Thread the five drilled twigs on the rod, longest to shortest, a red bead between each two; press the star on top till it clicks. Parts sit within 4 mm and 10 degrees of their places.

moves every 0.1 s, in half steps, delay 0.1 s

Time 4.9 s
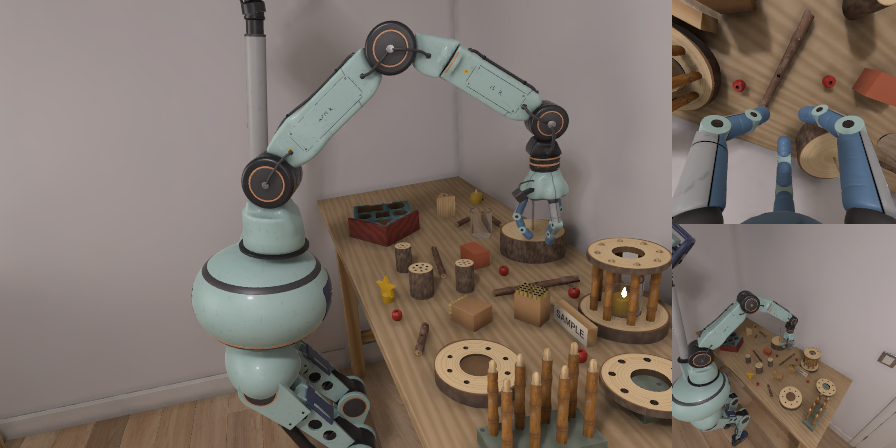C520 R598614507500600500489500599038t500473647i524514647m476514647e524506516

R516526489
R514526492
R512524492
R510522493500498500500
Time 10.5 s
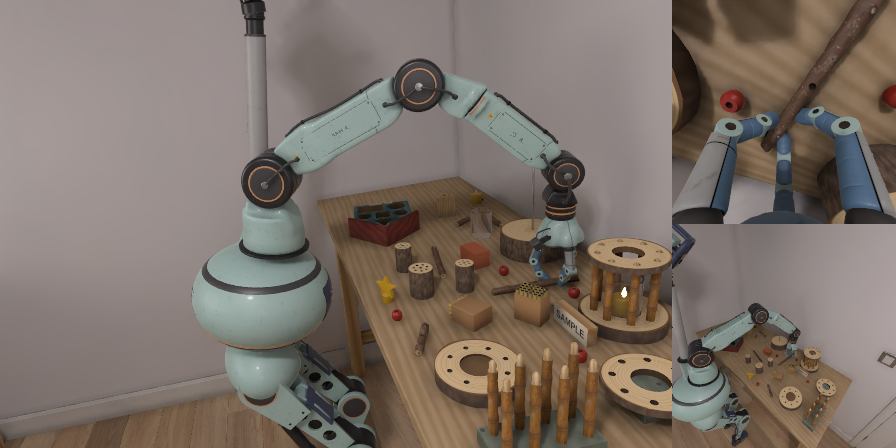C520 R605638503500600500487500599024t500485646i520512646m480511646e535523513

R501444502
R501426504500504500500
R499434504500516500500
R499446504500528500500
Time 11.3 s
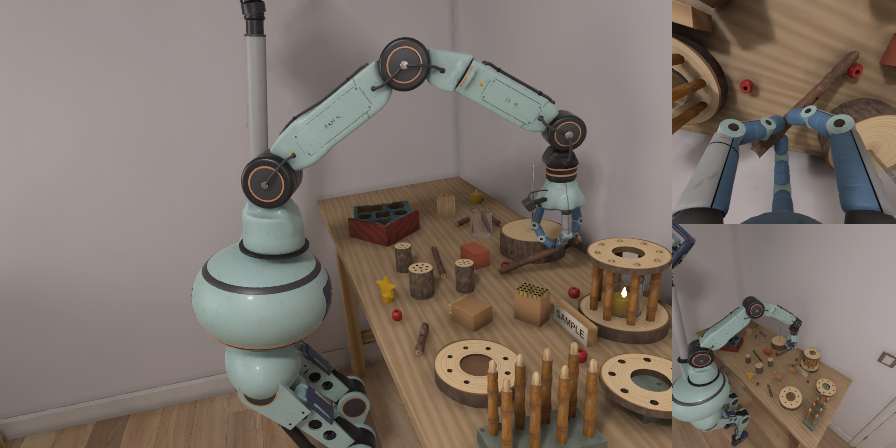C520 R605615505501600500516500599014t500496641i515501642m475506646e528511515

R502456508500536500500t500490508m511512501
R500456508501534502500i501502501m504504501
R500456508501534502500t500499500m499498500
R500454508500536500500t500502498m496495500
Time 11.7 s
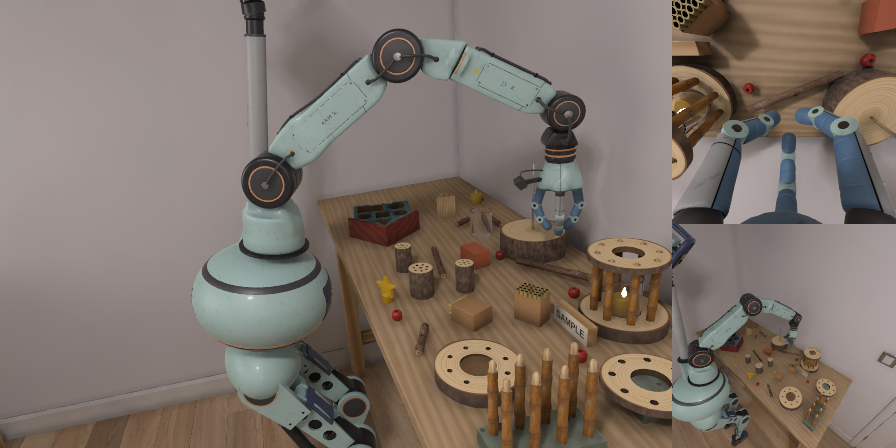C520 R605606506500600500541500591024t500485650i520512647m484516647e525508516

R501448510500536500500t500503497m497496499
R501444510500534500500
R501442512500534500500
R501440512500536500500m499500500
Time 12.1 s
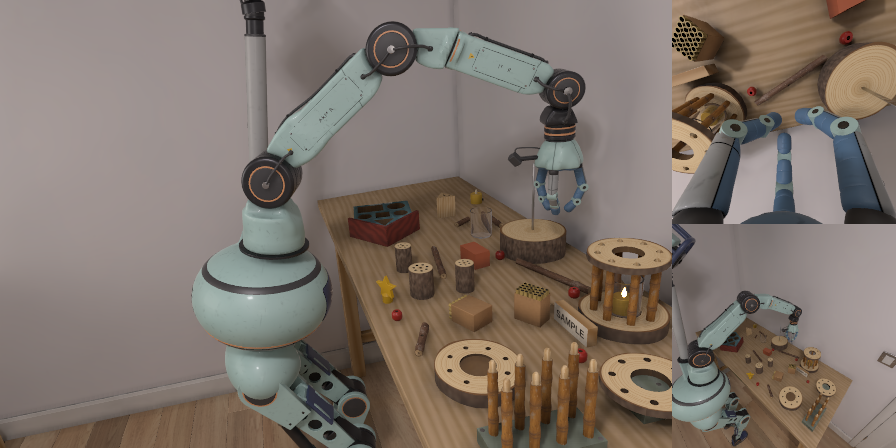C520 R605594508500600500564500577021t500489646i520512647m481511646e522504518

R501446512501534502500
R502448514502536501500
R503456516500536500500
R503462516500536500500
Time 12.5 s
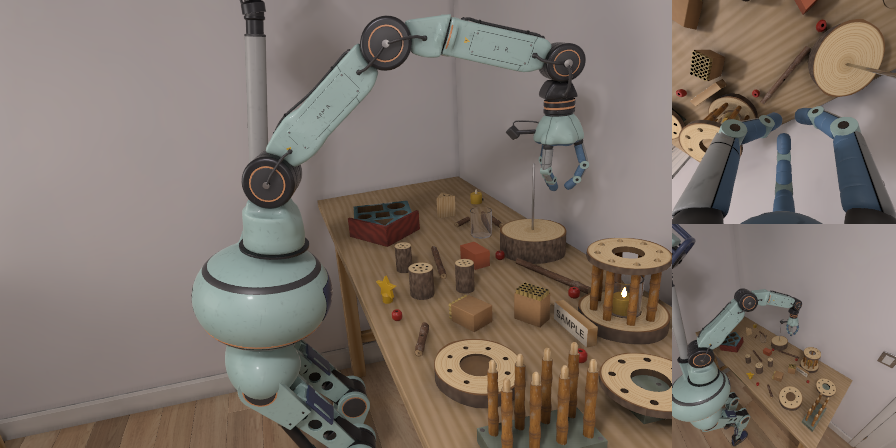C520 R606582511500600500582500557022t500489646i520512647m480511646e520502519

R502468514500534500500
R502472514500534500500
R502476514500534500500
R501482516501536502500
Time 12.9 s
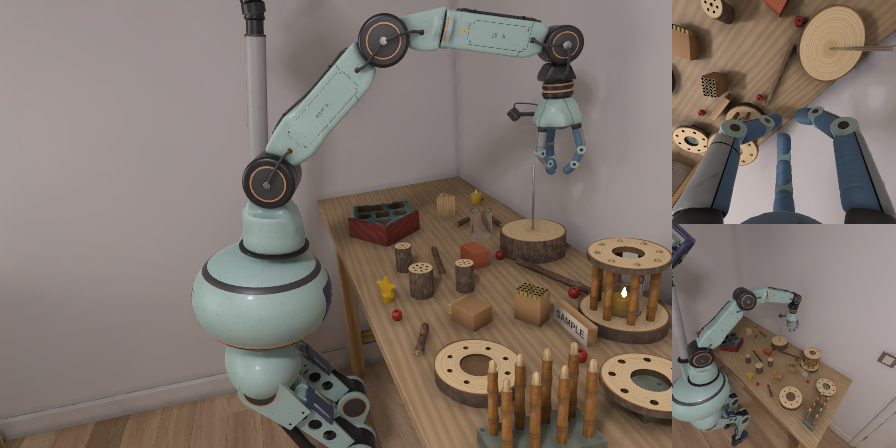C520 R606575515500600499594500533022t500489646i520512647m480511646e520501520

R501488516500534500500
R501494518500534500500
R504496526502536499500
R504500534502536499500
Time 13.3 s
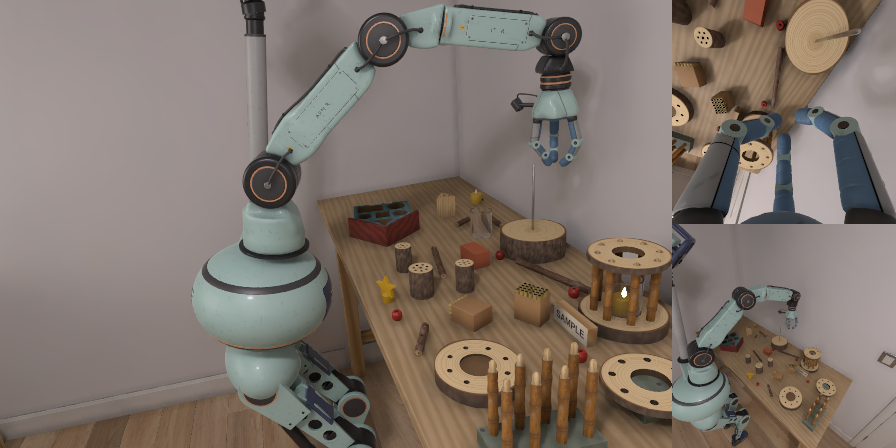C520 R606573519500600500600500506022t500489646i520512647m480511646e520501522

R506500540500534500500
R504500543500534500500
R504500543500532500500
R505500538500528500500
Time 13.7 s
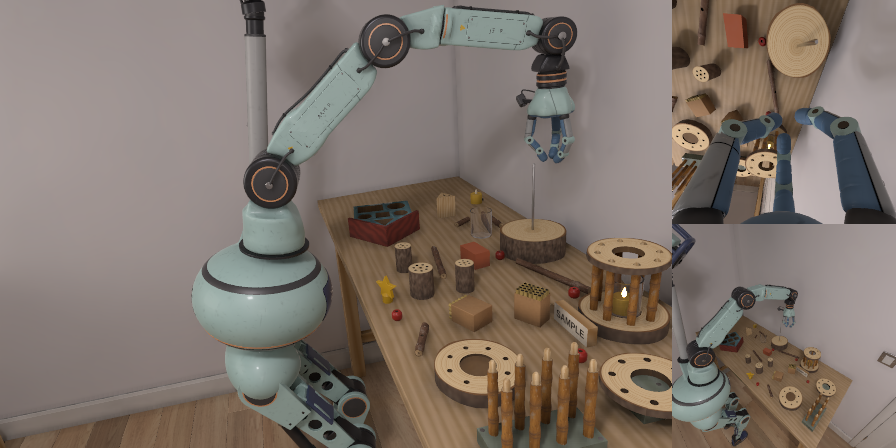C520 R607573527500600500598500480022t500489646i520512647m480511646e521502526

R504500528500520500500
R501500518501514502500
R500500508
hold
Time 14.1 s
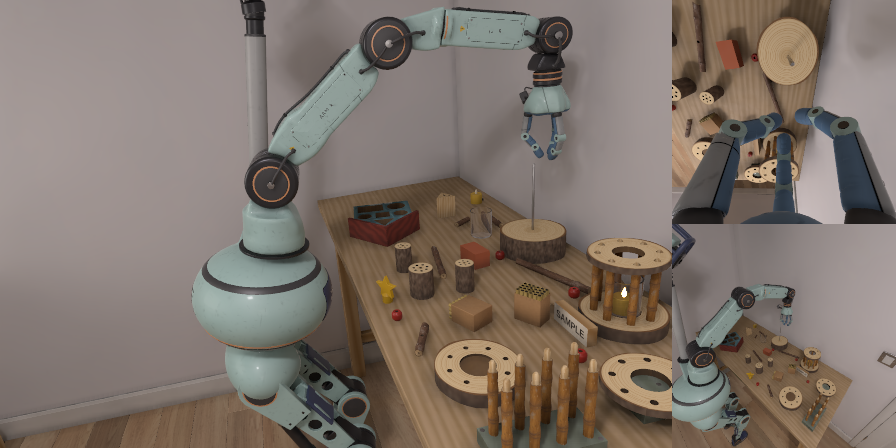C520 R608573533499600499594500466022t500489646i520512647m480511646e522503527

hold
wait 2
R500510494499496498500t500484500i504502500m496503500
R502522485499490498500
R504538470500482500500
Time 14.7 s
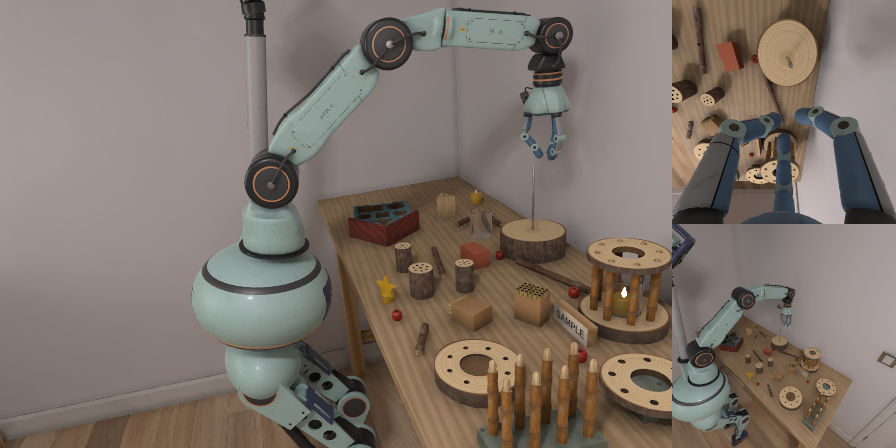C520 R608574532500600499595500469030t500480647i521513647m479512646e521503527

R504554457500474500500
R505562453500470500500m499500500
R504566451500466500500
R507564452500466500500
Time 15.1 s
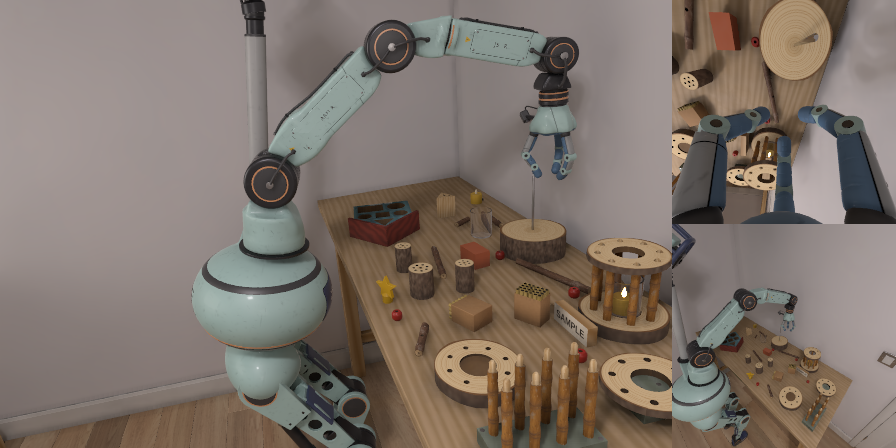C520 R609586523500600500599500488038t500473646i523514647m476514647e524506523

R505560453500466500500
R505560453500466500500
R505558455499466498500
R505562455499466498500
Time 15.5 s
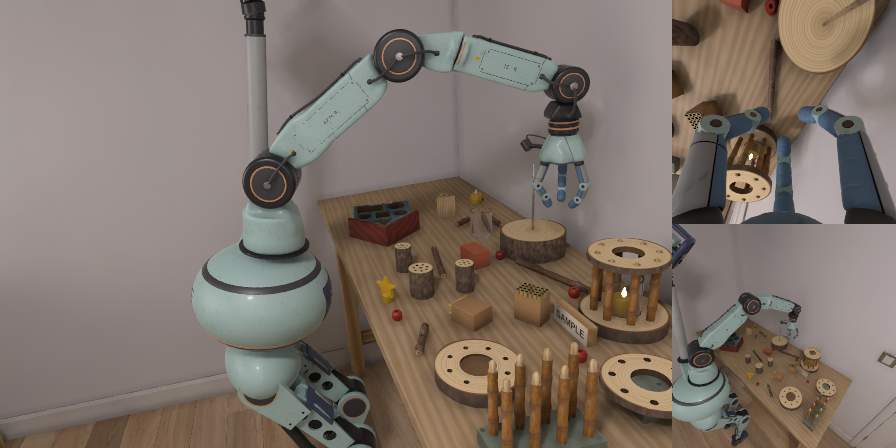C520 R610599513500600500599500514038t500473646i524514647m476514647e528511518

R504566451500466500500
R504564451500468500500
R505556455499472498500
R503544468498478499500
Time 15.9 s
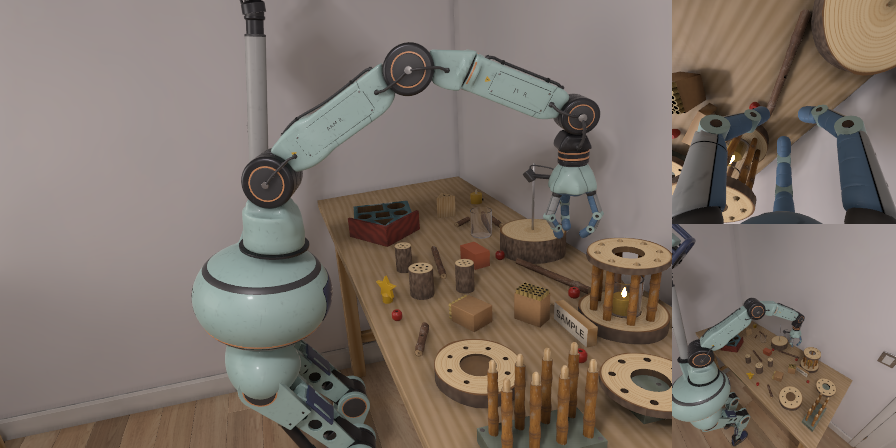C520 R611613502500600500592500539038t500473646i524514647m476514647e532518513

R503526480498486501500
R502512491500494500500
hold
hold
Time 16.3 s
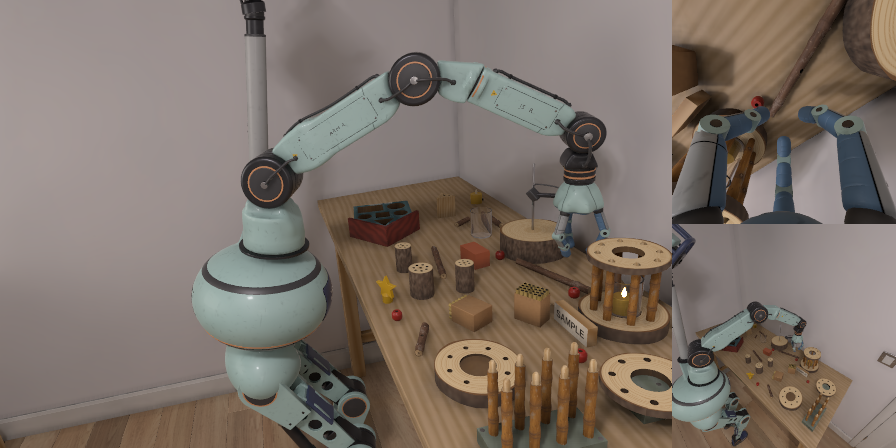C520 R612618498500600500588500547038t500473646i524514647m476514647e533521511

hold
R500500500
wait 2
R491500505
R483500511
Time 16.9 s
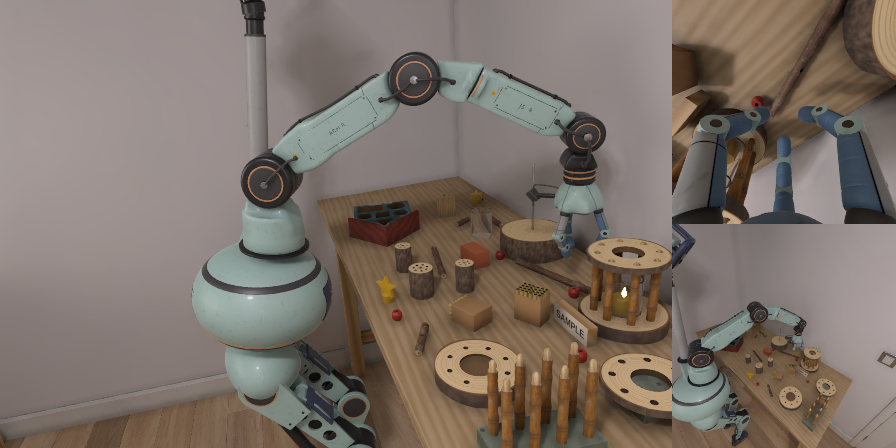C520 R612618498500600500589500546039t500473646i524514647m476514647e533520512

R471500521
R462500526500498500500
R465498523
R477500515
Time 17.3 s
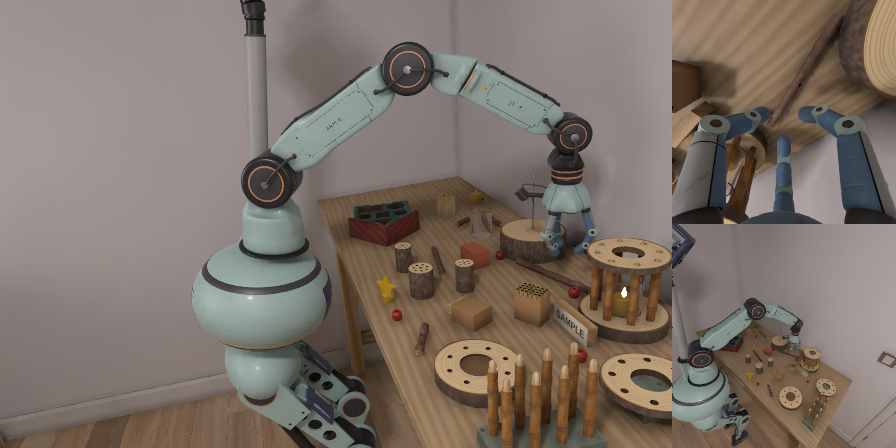C520 R605618503501600500588500547039t500473646i524514647m476514647e529513514

R490500507
hold
hold
hold
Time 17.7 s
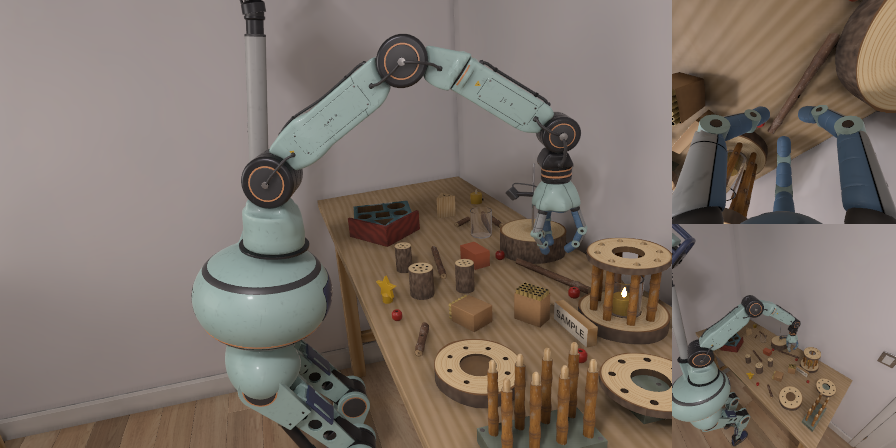C520 R603618504500600500588500547039t500473646i524514647m476514647e528512515

R500514500
R500528500
R500546500
R500560500
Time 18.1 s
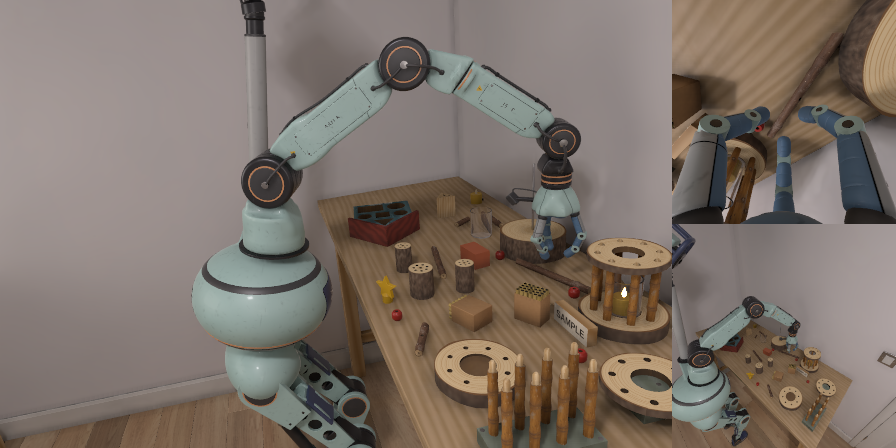C520 R603624504500600500588500547039t500473646i524514647m476514647e530514514

R500554500
R500534500
R500522500
R500518500
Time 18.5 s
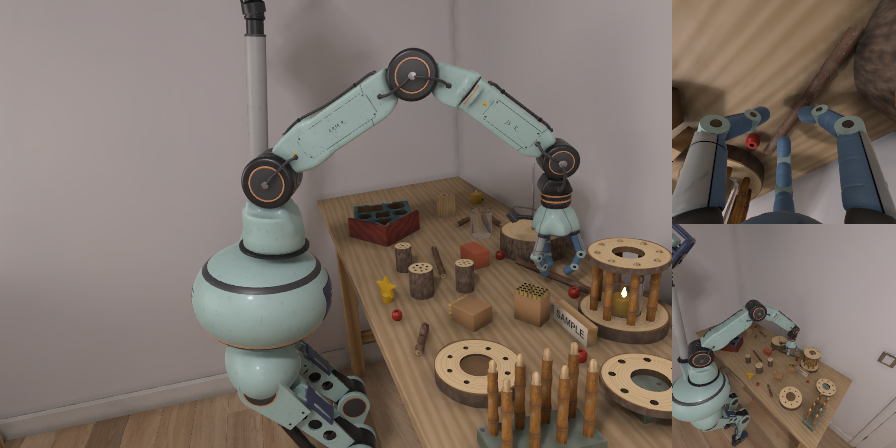C520 R603633504500600500588500547039t500473646i524514647m476514647e533519514

R500514500
R499508498
R495504497
R493504496
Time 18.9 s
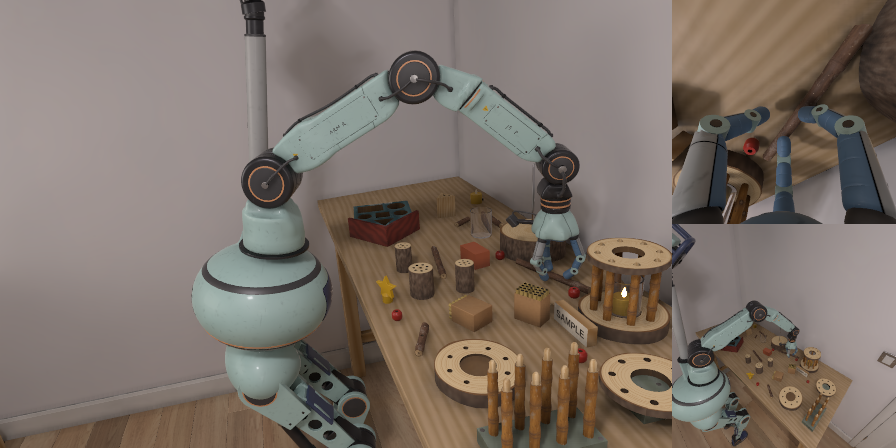C520 R602635504501600500588499547039t500473646i523514647m476514646e533520514

R490504495
R488504493i501499500
R488502493
R492496494
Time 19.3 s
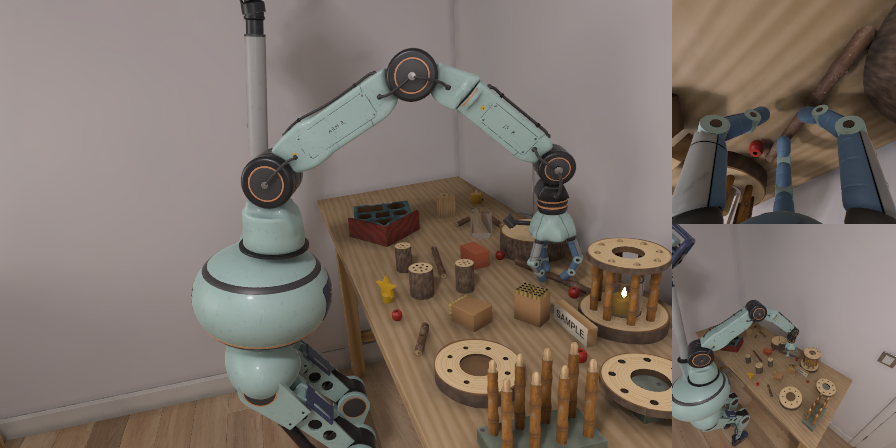C520 R600635503500600500588499547038t500473646i524514646m476513646e532518513

R499482498
R502470501
R506468505
R507474504
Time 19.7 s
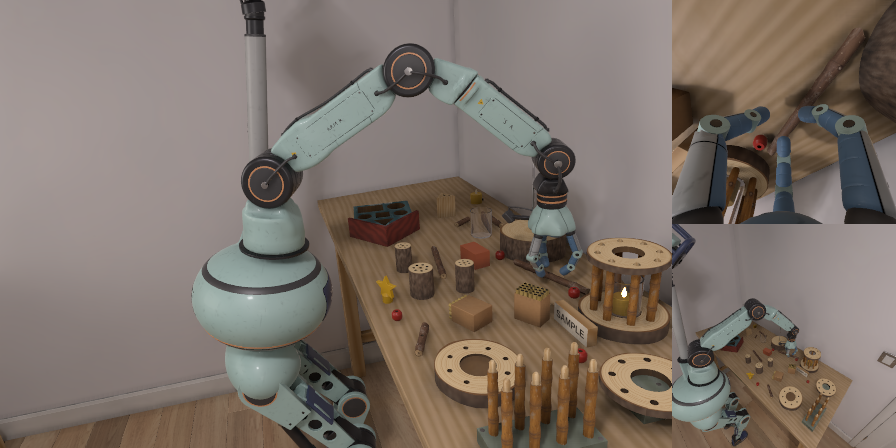C520 R600630503500600500588500547039t500473646i524514646m476514646e530516514

R507486502
hold
R500500500
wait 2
R507500494
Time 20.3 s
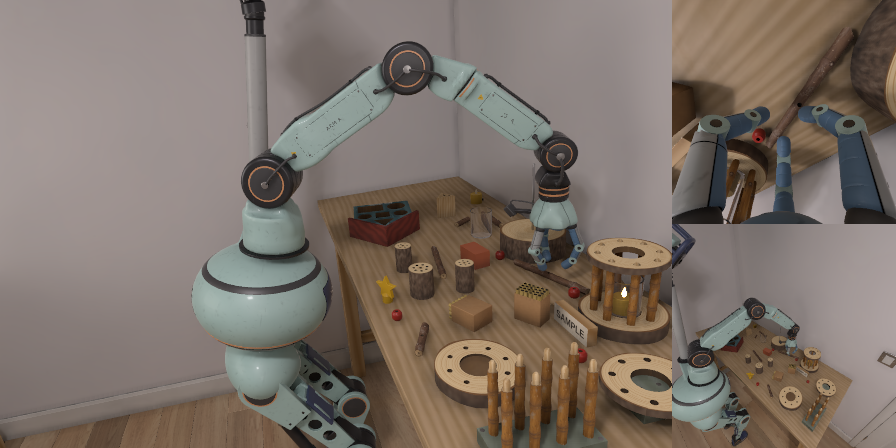C520 R601628504500600500588500547039t500473646i524514646m476514646e530515514

R517500489
R530504481
R536508475
R534506480
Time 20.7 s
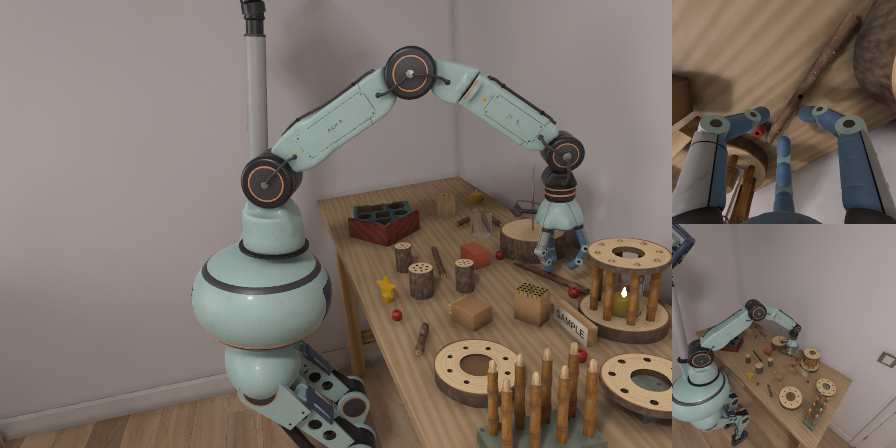C520 R606628500500600500588500547039t500473646i524514646m476514646e533521512

R523506487
hold
hold
R500500500
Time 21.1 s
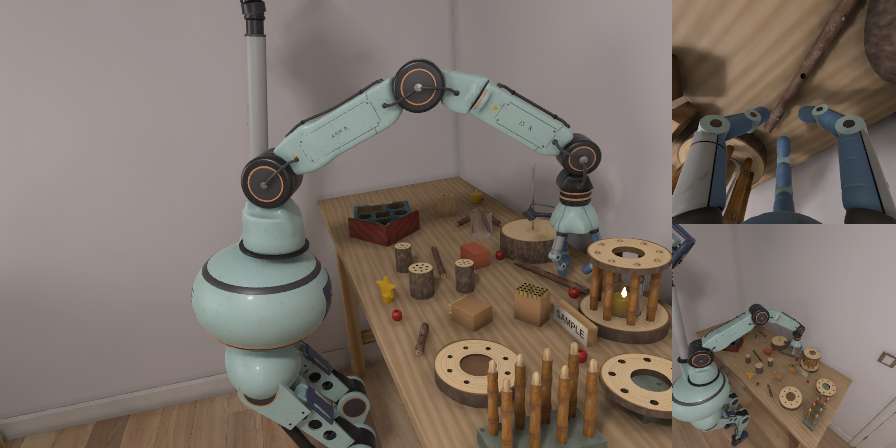C520 R610629498500600500588500547039t500473646i524514646m476514646e535524511

hold
hold
R500508500
R502518499
R502530499
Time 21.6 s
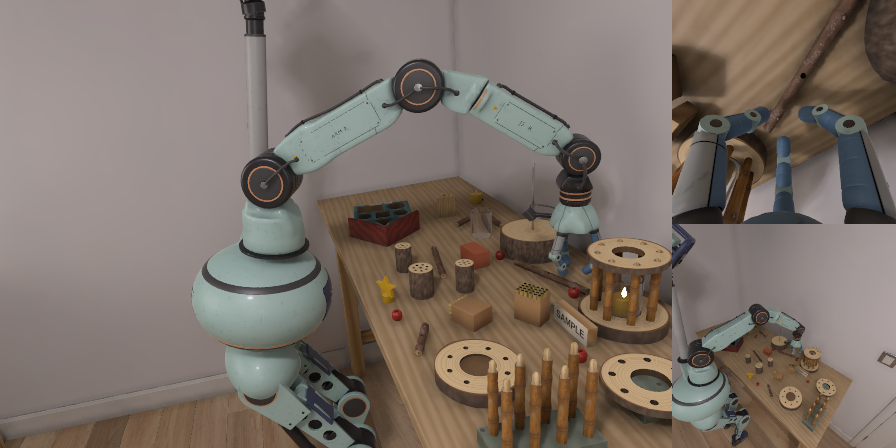C520 R610630498500600500588500547039t500473646i524514646m476514646e535525511

R500536500
R500532500
R500524500
R500516500
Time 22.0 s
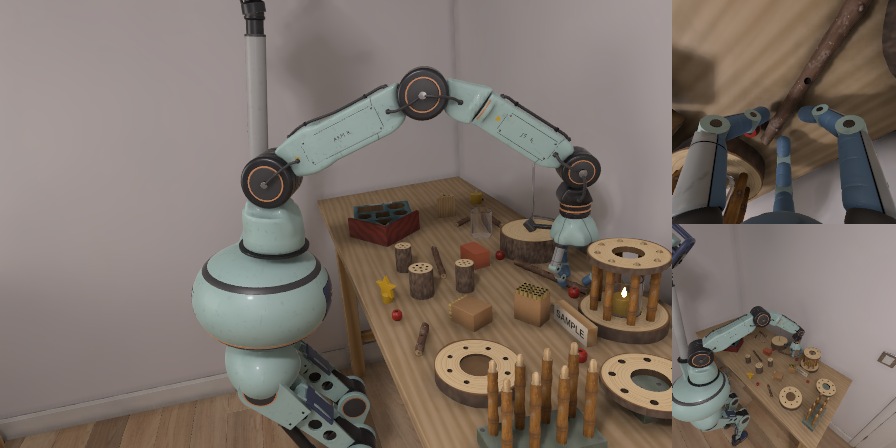C520 R610637498500600500588500547039t500473646i524514646m476514646e537529510

R500514500
hold
R500506500
hold
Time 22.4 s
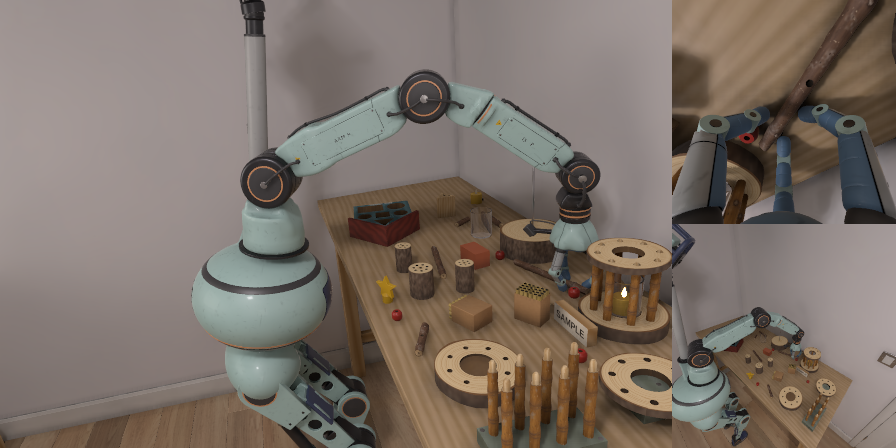C520 R610639498500600500588500547039t500473646i524513646m476513646e537530510

hold
R498502501
R497498503t500500501
R499496502t500499501
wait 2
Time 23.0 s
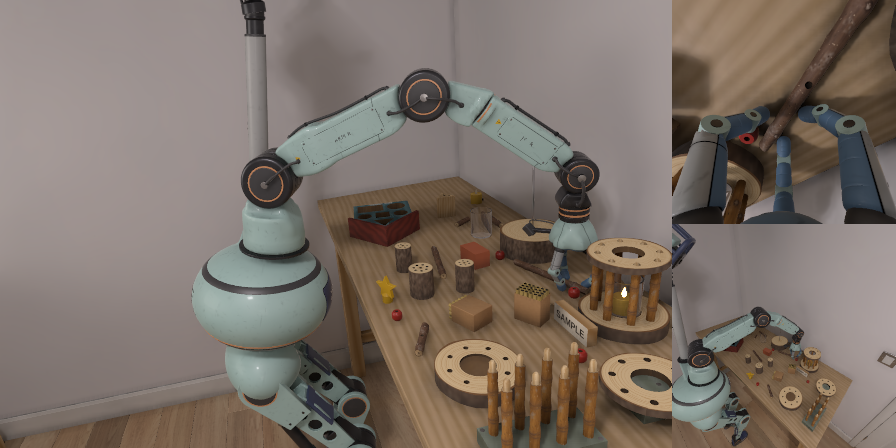C520 R610638498500600500588500547039t500472647i524514646m476514646e537529511

hold
Rt500515500i496498500m504498500
hold
Rt500513499
Rt500508498i498499500m503498500
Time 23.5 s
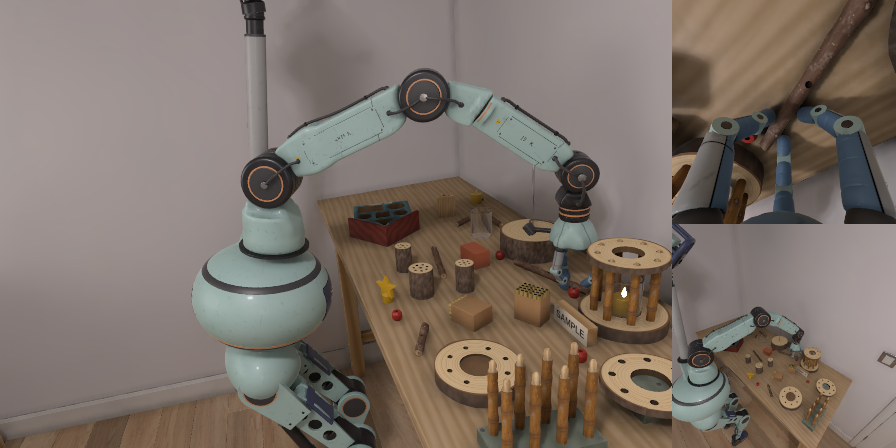C520 R610638498500600500588500547028t500484648i521513647m479513647e537529511

Rt500511497i497497500m504496500
Rt500513495i495495499m505494499
Rt500515494i494492498m506492498
Rt500515492i494490497m506489496
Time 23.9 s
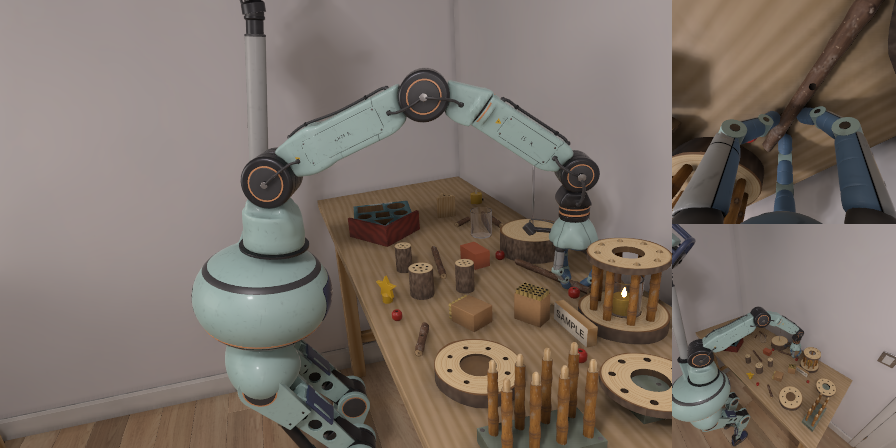C520 R610638498500600500588500547026t500487648i520514648m480514648e537529511

Rt500516491i494487496m506487495
hold
hold
R500488500
R500470500
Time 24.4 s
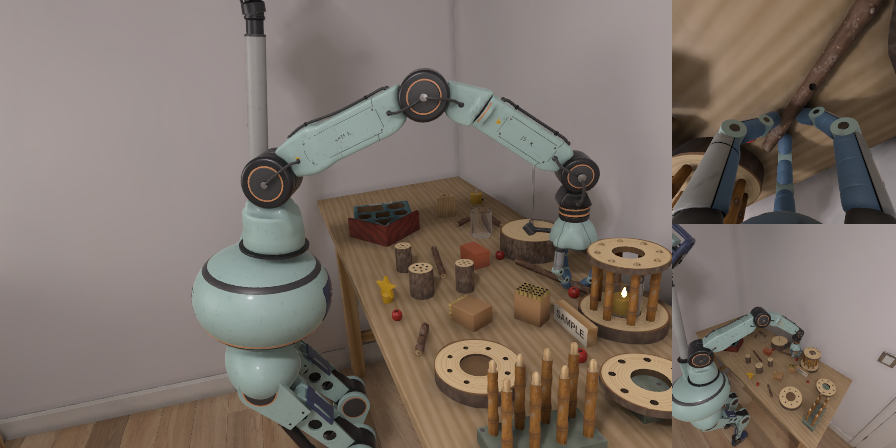C520 R610638498500600500588500547024t500487648i520513648m480513647e537528511

R498440501
R496416501
R493398506500504500500
R490394509501510502500
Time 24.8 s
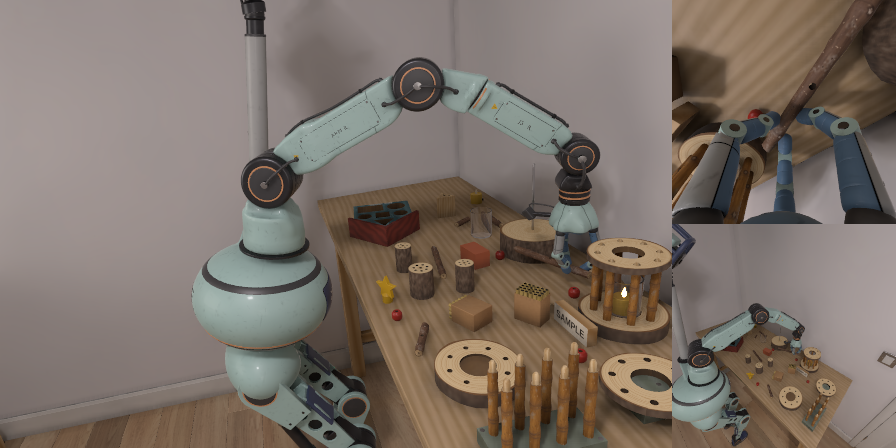C520 R609623498501600500588499547024t500487648i520513648m480513647e532519512

R486392515501522502500
R480392518500530500500
R476394524500534500500
R476396526501532502500
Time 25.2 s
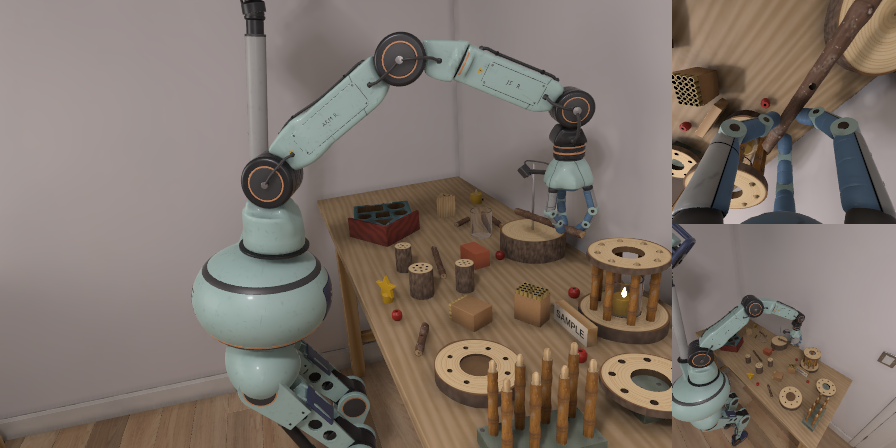C520 R606600502501600500595499531024t500487648i520513648m480513647e523506515

R476396530501532502500
R475404535501532502500
R480422544501534502500
R487446548501534502500
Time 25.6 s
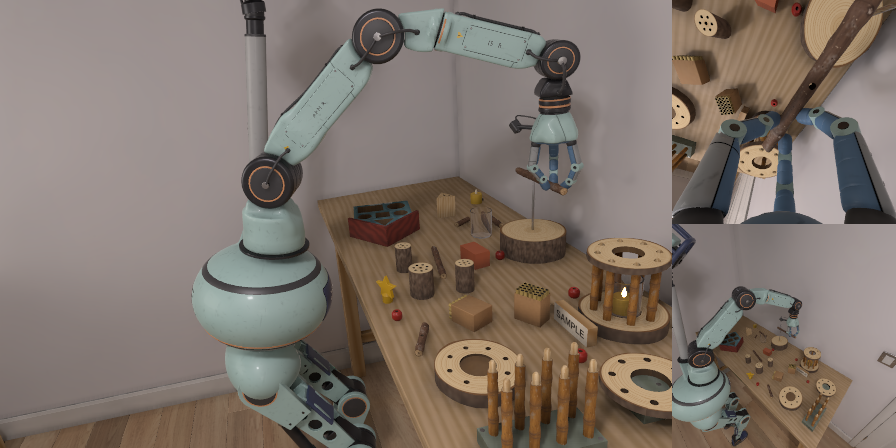C520 R600578509500600500600500506024t500487648i520513648m480513647e515496519

R499470559500536500500
R510490570500536500500
R527500576502532501500
R541502573502528501500
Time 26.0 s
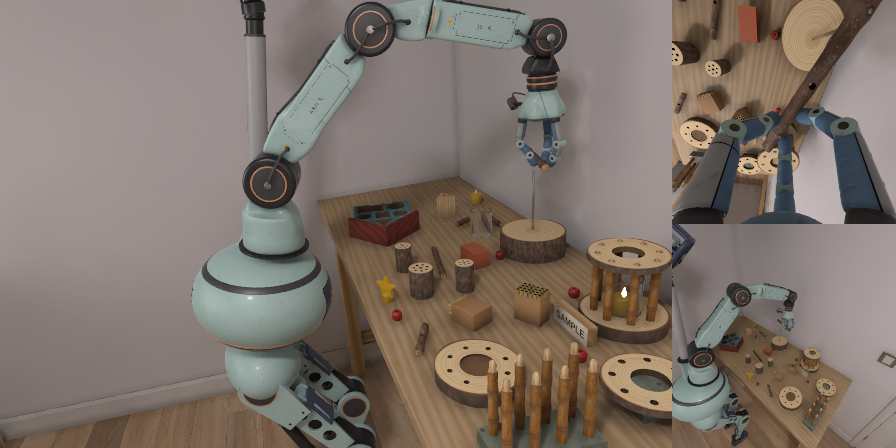C520 R601572523500600499598500480024t500487648i520513648m480513647e516497524

R537502554500520500500
R526500530500512500500
R512500513
hold
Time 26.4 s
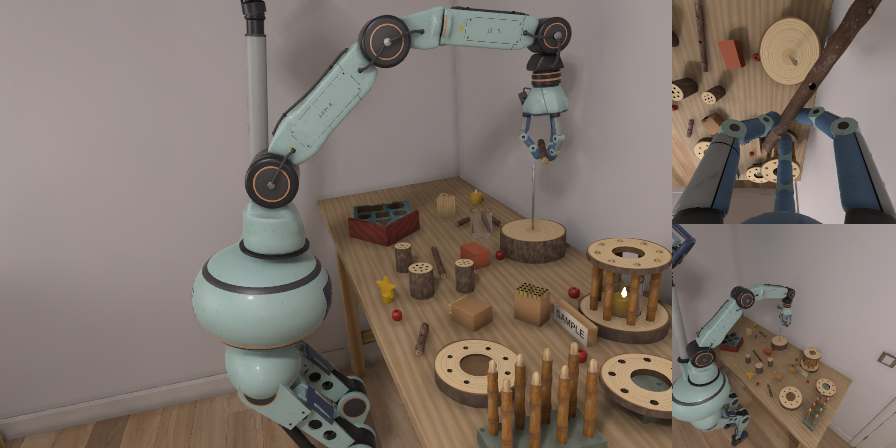C520 R608573533499600499594500466024t500487648i520513648m480513647e522503527

hold
hold
hold
R491504505
R483510507
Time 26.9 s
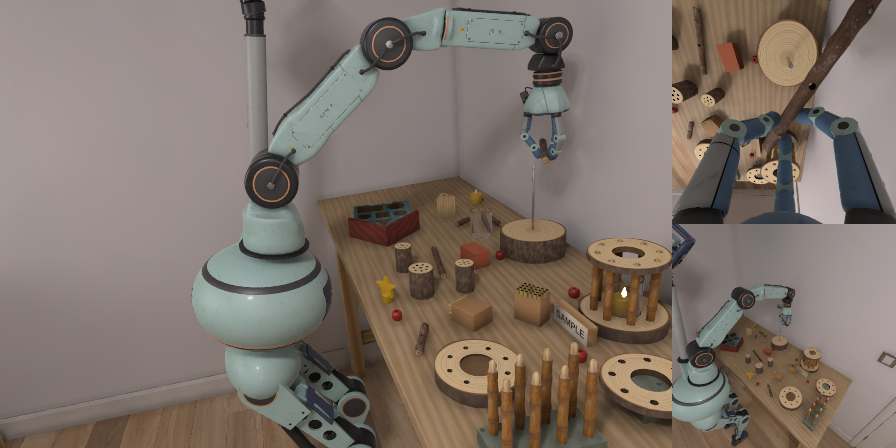C520 R608573533500600500594500467024t500487648i520513648m480513647e521502528

R476516511
R476518511
R485520506
R496522501
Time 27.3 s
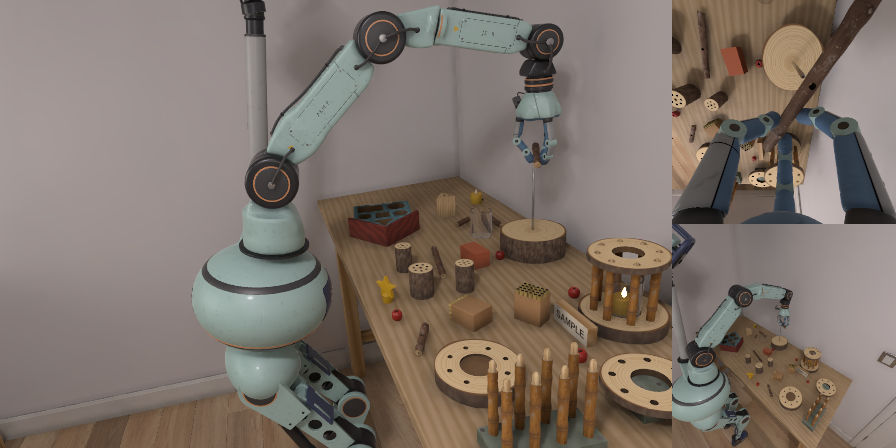C520 R603576535500600500594500467024t500487648i520513648m480513647e518499528

R500520500
R500516500
R500510500
hold
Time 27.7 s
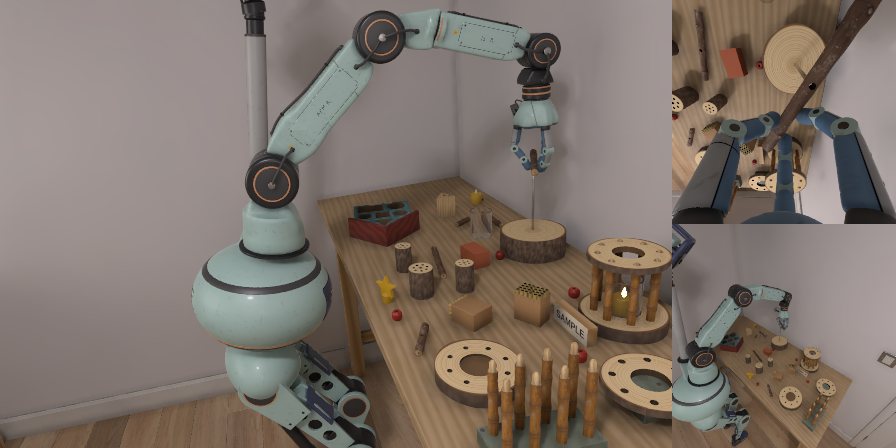C520 R603580535500600500594500467024t500487648i520513648m480513647e518499528

hold
hold
hold
R500510500
R500524500
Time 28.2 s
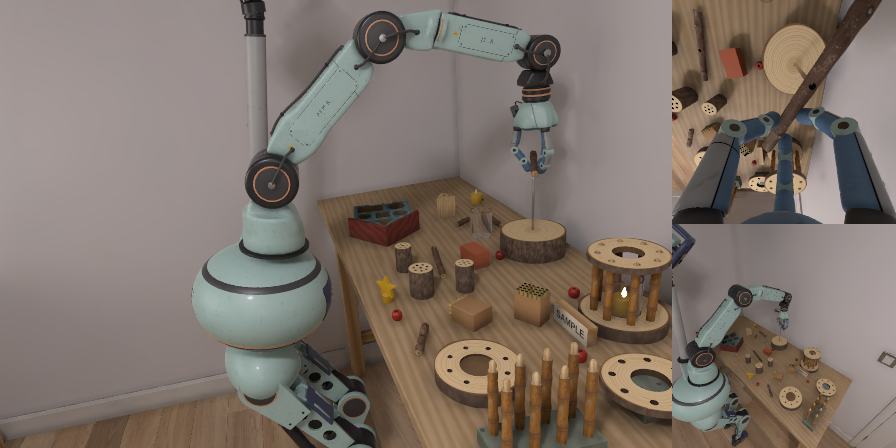C520 R603581535500600500594500467024t500487648i520513648m480513647e518500528

R500544500
R500560500
R500570500
R502570499
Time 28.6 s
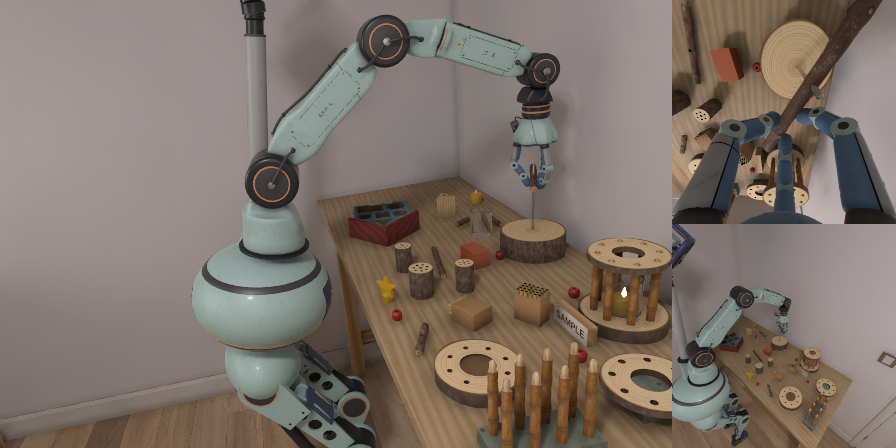C520 R603594535499600500594500467024t500487648i520513648m480513647e521502528

R500572500
R500572500
R500574500
R500572500
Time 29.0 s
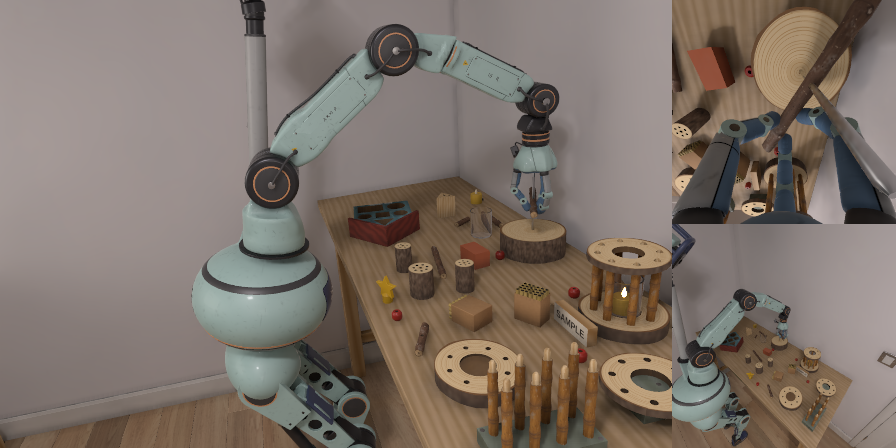C520 R603610535499600500594501467024t500487648i520513648m480513647e526508529

R500562500
R500552500
R500536500
R499522498
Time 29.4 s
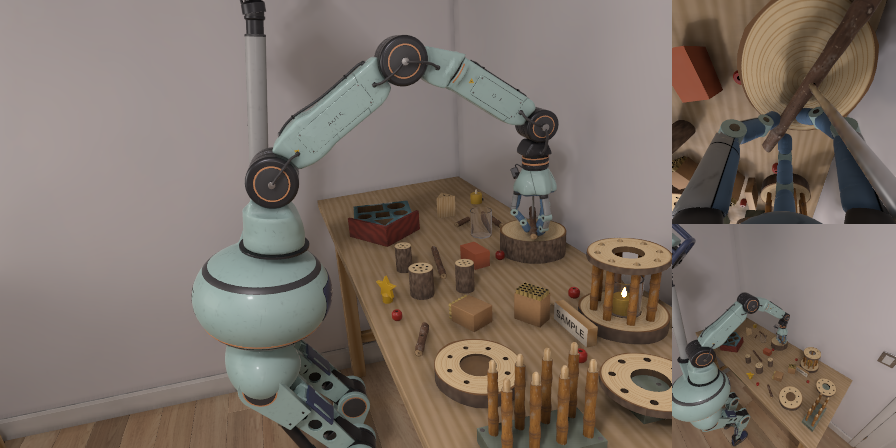C520 R603621535499600500594501467024t500487648i520513648m480513647e529513529

R500510500
hold
R500500500
hold
Rt500501499i500499499m500499499
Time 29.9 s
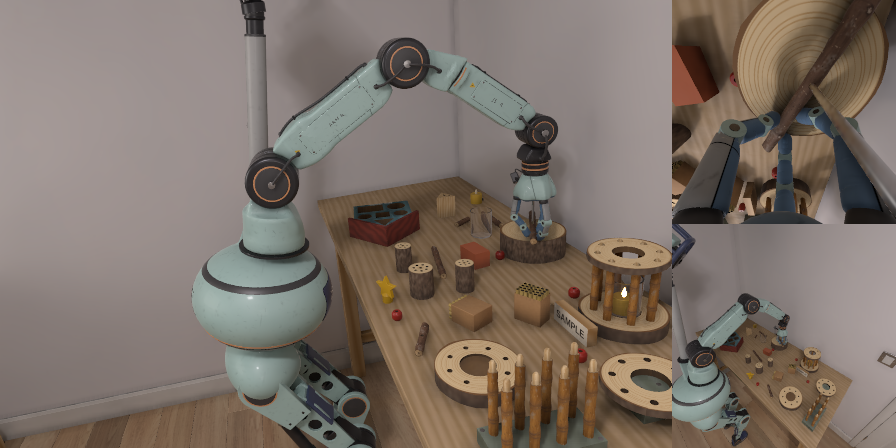C520 R603623535500600500594500467024t500487648i520513648m480513647e530513529

Ri500499500m500499500
Rt500499500i501500500m499500500
Rt500498500i503501500m497501500
Rt500496500i505502500m496502500
